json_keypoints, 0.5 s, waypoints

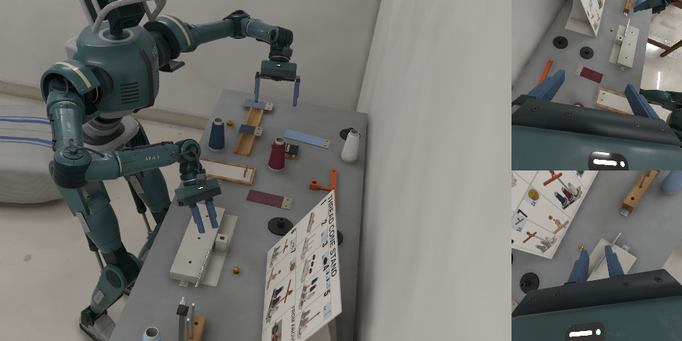R 536 -229 159, 55 -25 -79, -40 -92 0, 30. L 449 253 295, 36 -63 -69, -87 -49 0, 110. Base. Camera 1197 -1261 1283, -37 71 -60, 85 52 9
{"right": {"points": [469.9, -199.8, 254.6, 546.5, -206.4, 159.2, 526.5, -252.3, 159.4]}, "left": {"points": [406.2, 329.1, 377.5, 392.5, 221.6, 294.5, 505.8, 285.3, 295.1]}, "base": [0.0, 0.0, 0.000]}

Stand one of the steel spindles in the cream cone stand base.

{"right": {"points": [499.6, -174.3, 226.6, 560.1, -219.0, 129.8, 518.7, -247.0, 129.8]}, "left": {"points": [406.1, 328.9, 378.0, 392.4, 221.4, 295.1, 505.7, 285.1, 295.7]}, "base": [-0.2, -0.1, 0.000]}
